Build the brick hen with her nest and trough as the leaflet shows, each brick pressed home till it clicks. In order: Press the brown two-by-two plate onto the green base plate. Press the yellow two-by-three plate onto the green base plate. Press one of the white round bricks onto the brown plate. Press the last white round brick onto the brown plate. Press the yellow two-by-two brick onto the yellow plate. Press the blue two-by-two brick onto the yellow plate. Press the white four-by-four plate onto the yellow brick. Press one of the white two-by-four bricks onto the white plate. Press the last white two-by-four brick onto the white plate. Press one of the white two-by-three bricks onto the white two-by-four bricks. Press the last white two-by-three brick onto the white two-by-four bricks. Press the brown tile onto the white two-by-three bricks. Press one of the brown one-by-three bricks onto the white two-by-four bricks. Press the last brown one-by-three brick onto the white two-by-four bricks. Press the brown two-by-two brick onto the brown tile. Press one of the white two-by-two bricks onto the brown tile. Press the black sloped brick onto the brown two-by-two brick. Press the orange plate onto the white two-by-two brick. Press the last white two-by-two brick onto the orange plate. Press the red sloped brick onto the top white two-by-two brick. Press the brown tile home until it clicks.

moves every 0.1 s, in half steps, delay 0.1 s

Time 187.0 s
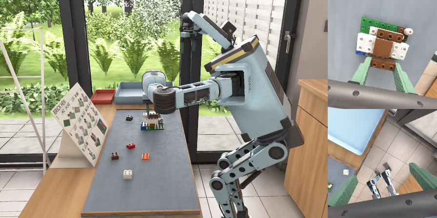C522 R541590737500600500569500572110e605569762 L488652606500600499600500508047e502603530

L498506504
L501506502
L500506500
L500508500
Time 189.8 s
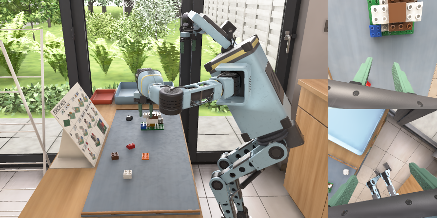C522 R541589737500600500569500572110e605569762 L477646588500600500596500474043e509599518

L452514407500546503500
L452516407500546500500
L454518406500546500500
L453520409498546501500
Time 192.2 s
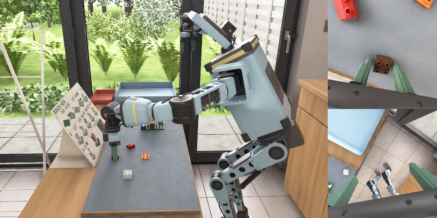C522 R541590737500600500569500572110e605569762 L446669531500600500527500404043e519604508

L500500500500500500479
hold
hold
hold
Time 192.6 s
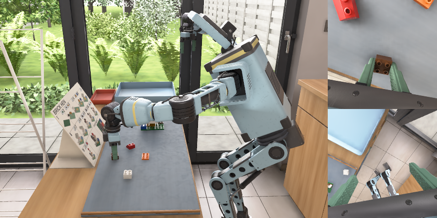C522 R541590737500600500569500572110e605569762 L446669531500600500527500404031e519604508

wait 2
L500478500
L501458504
L511452522
L523458543500502500500
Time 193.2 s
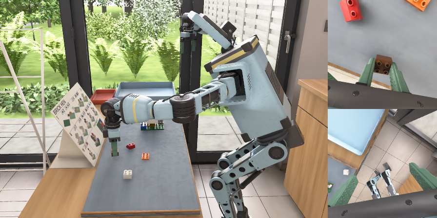C522 R541590737500600500569500572110e605569762 L447663532500600500527500404031e520603507

L535462565500506500500
L542462579500506500500
L546466587502506499500e497490503
L547470588502506499500e494490505
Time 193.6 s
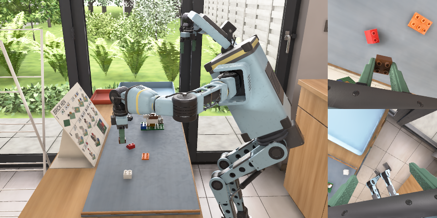C522 R541590737500600500569500572110e605569762 L455655546499600499524500403031e521601506

L545472590502506499500e486492511
L547474588500506497500e481494515
L545474590502506499500
L548478590502506499500
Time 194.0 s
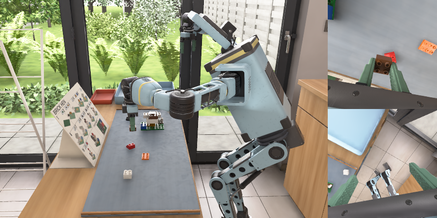C522 R541590737500600500569500572110e605569762 L465649565500600500519500402031e519599508

L548478590502506499500
L548480590502506499500
L547482591502506499500
L548484593500506497500
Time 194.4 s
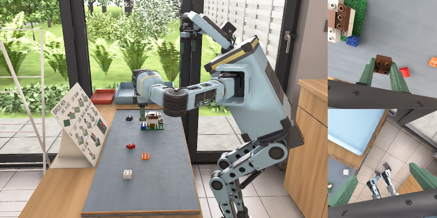C522 R541589737500600500569500572110e605569762 L476644584499600500515500401031e512599515

L549488591499506498500e459494557
L548492590500506500500e462492557
L546502584502506499500
L541514575502506499500
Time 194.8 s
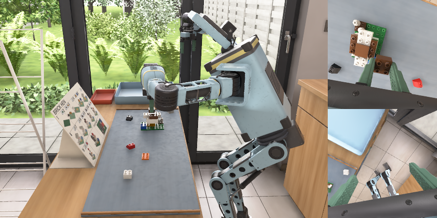C522 R541590737500600500569500572110e605569762 L487642603500600500510500401031e504598527

L531522557
L522524539500502500500
L511516520
hold
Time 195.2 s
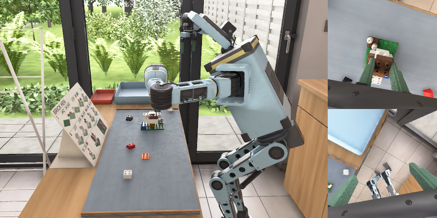C522 R541590737500600500569500572110e605569762 L493646615500600500508500400031e499601538

hold
L500500500
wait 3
L500502500
L500506500498500501500
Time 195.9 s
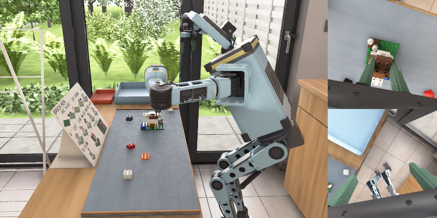C522 R541590737500600500569500572110e605569762 L493647615500600500508500400031e498601538

L500508500
L500510500498500501500
hold
L500504500
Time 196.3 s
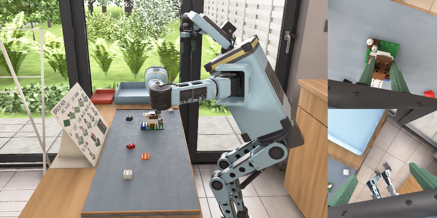C522 R541590737500600500569500572110e605569762 L493649615499600499508499400031e498602539

L499504498
L499506498500500500504
L497508500
L497510500
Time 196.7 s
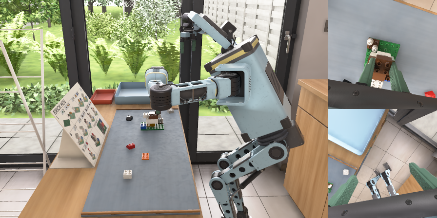C522 R541590737500600500569500572110e605569762 L493649615499600499508499400031e498602538

L497514500
L496516498
L496516498
L497512500
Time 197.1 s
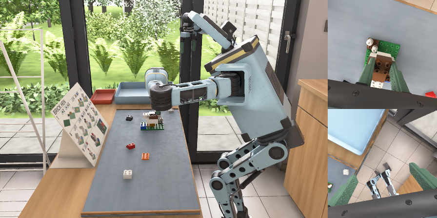C522 R541589737500600500569500572110e605569762 L493650615499600499507499400031e498603538

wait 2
L497506500
L499502498501500502510
L500500500500500503508
hold
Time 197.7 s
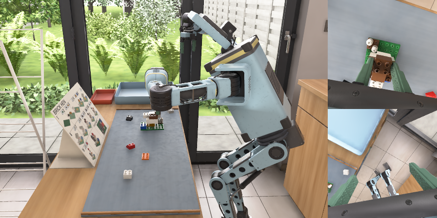C522 R541590737500600500569500572110e605569762 L493650615499600499507499400041e498603538

L500500500500500500500
hold
hold
hold
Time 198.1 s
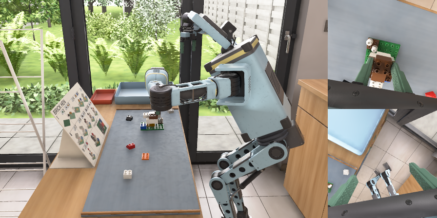C522 R541589737500600500569500572110e605569762 L493650615498600499507499400039e498603538

L500474500
L501452504500498500500e497472505
L508454525500494500500
L515472550500492500504
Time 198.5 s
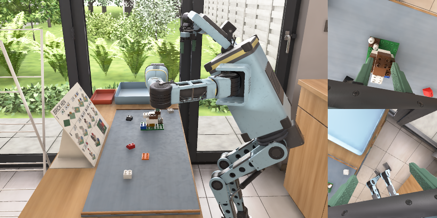C522 R541589737500600500569500572110e605569762 L493644615498600499509499400039e498600539

L523486572499488498500
L527496584500484497500
L527512586502484499500
L527530584500484500500e489508584
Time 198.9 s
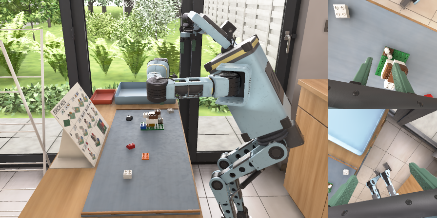C522 R541590737500600500569500572110e605569762 L498641631499600499518499402043e494598553

L526540582500484500500
L526540582503484500500
L526542579503484500500
L525542578502486499500
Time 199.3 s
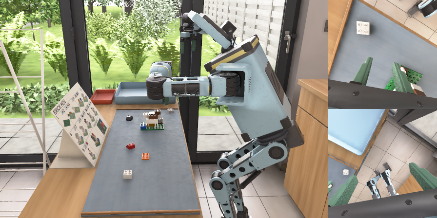C522 R541590737500600500569500572110e605569762 L504650649500600499530500405043e492602571

L524544573500486500500
L521542566501488502500e512518562
L516538551503490500500e511512548
L511532535500492500500e511516535
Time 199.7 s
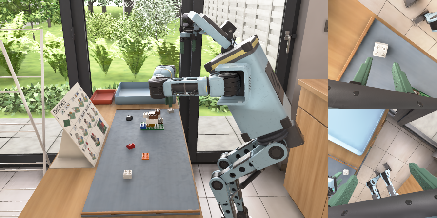C522 R541590737500600500569500572110e605569762 L509659664500600500540500408043e495607587

L507520518500496500500e507514518
Le501504502
hold
hold
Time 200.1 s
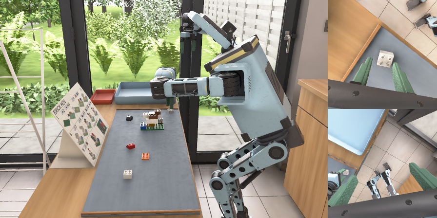C522 R541590737500600500569500572110e605569762 L510662668500600500542500409043e496609592

hold
L505506496500502500500
L508512491
L505526493
L502534499
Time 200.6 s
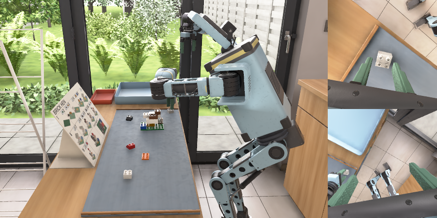C522 R541590737500600500569500572110e605569762 L511664667500600500541500409043e496609591

L502526499
L500512500
hold
hold
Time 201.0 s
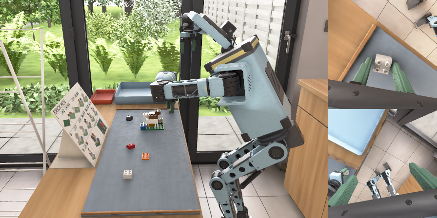C522 R541590737500600500569500572110e605569762 L511669667500600500541500409043e497612591

L500500500500500500479
hold
hold
hold
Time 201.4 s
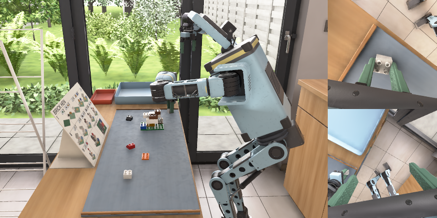C522 R541590737500600500569500572110e605569762 L511669667500600500541500409031e497612591

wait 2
L500478500
L497456497
L486448480500504500500
L474452459500508500500
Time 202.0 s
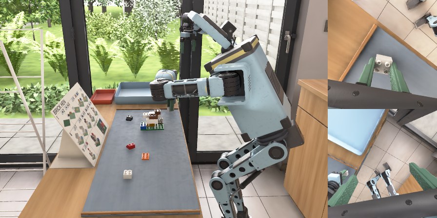C522 R541590737500600500569500572110e605569762 L511664666500600500541500409031e496610590

L459448438500512500500
L452448423500514500500e485464419
L447450417500516500500
L447454417499516498500
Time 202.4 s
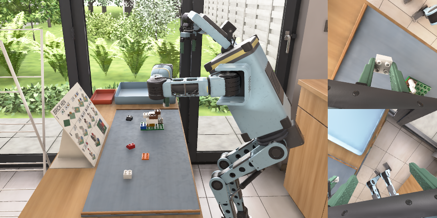C522 R541590737500600500569500572110e605569762 L503653654499600500534501406031e493604577

L446456415499516498500
L444458414500516500500
L444460414500516500500
L444468414500516500500e515478423
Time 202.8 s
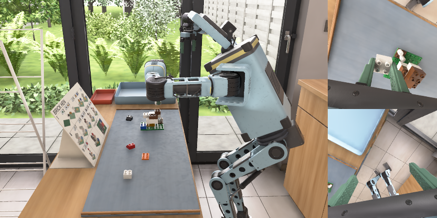C522 R541590737500600500569500572110e605569762 L491643636500600500522500402031e493599559

L448494421498514501500e517492429
L454522429498512501500e517510442
L466540445498510501500
L475538463500506500500
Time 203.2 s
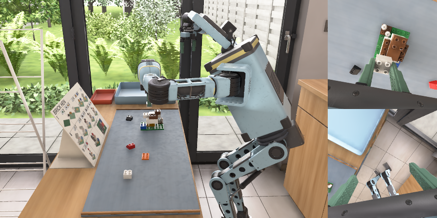C522 R541589737500600500569500572110e605569762 L480642618500600500511500401031e496598543

L490524482500504500500
hold
hold
hold
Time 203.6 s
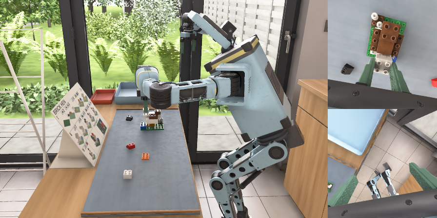C522 R541590737500600500569500572110e605569762 L477647613500600500507500400031e498600539

hold
L498502501499500498500
L496506501
L497508500
L500508500
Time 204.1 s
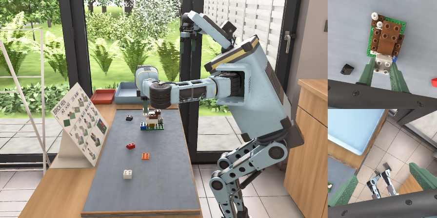C522 R541590737500600500569500572110e605569762 L476647614501600500507500400031e498601540

hold
L503504500
L501504502
L500508500500500500504
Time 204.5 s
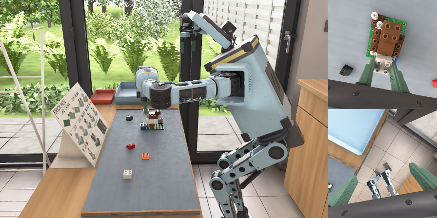C522 R541590737500600500569500572110e605569762 L477649614501600500507500400031e498601540

L502510499
L504512499
L504514499499500498500
L504516499
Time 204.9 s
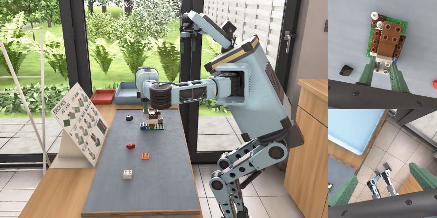C522 R541589737500600500569500572110e605569762 L477649614500600500507500400031e498602540

L503514500
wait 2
L502506499
L500500500499500498510
L500500500499500498508
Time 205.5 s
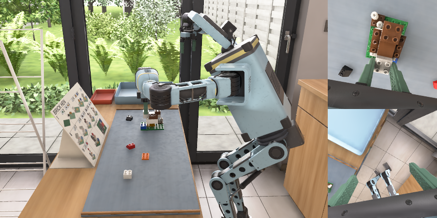C522 R541590737500600500569500572110e605569762 L477650614500600500507500400031e498602540

hold
hold
hold
hold
L500476500
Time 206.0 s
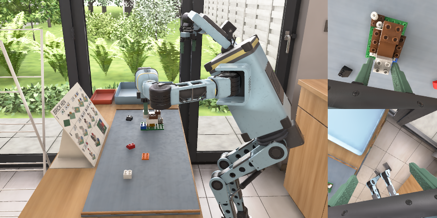C522 R541590737500600500569500572110e605569762 L477650614501600499507499400039e498602540

L497454503500498500500
L485458513500482500500
L472478526500464500504
L460488536500450500500e486486543
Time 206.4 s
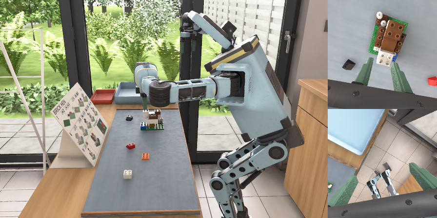C522 R541589737500600500569500572110e605569762 L475642616501600499517499401039e497599542

L453494541500442500500
L452508542498440501500
L450522543500438503500
L450544543500438503500
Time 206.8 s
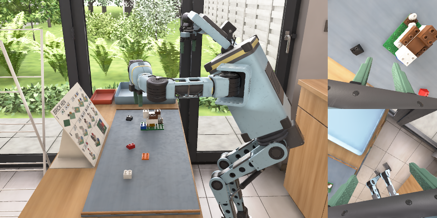C522 R541589737500600500569500572110e605569762 L465643625501600499557499418043e494598553

L452558542501440502500
L455564540501444502500
L460560536500448503500e499520555
L467554529500458503500
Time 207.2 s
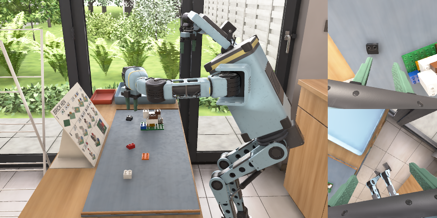C522 R541589737500600500569500572110e605569762 L455654634501600500587499450043e493603565

L474544522501470502500
L486528509500482500500
L495508504
L500500500
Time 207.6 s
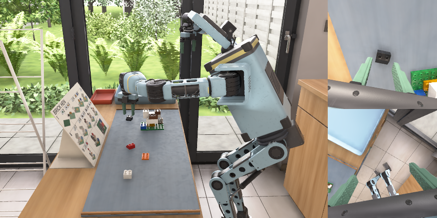C522 R541590737500600500569500572110e605569762 L450662638501600500595499469043e493606574

hold
hold
hold
L503508503
L504516507500498500500
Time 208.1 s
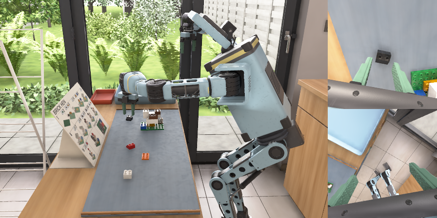C522 R541590737500600500569500572110e605569762 L450662638500600500595500468043e493606574

L502532506
L501542502
L499532498
L500514500
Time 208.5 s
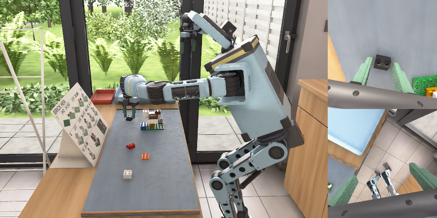C522 R541590737500600500569500572110e605569762 L451668639500600500595500469043e494610575

hold
hold
L499500498500500500479
hold
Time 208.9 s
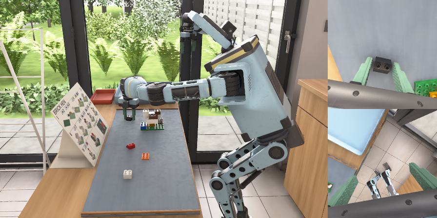C522 R541590737500600500569500572110e605569762 L451670639500600500595500469043e494611575

hold
hold
hold
hold
L500478500
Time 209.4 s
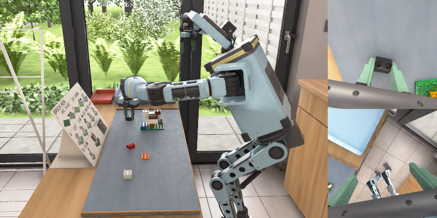C522 R541590737500600500569500572110e605569762 L451670639500600500595500469031e494611575

L503456500500502500500
L515446493500512500500
L531446485500524500500e495470460
L547440475500538500500
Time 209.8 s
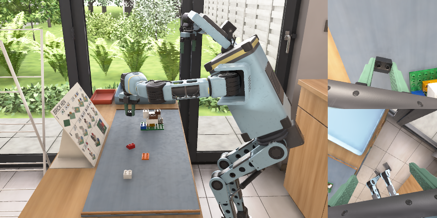C522 R541590737500600500569500572110e605569762 L453661638500600500593500463031e493608573

L558436470502546499500
L563434466500550497500
L565436465499552498500
L567444465499554498500
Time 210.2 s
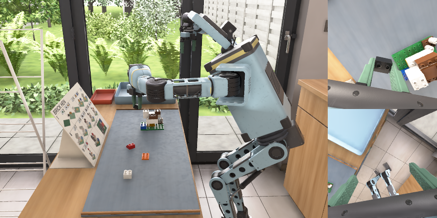C522 R541589737500600500569500572110e605569762 L465647631500600500575501434031e493601560

L569454464500554497500e509478451
L570476463500554497500e512486446
L568494463500554500500
L565506465500552500500
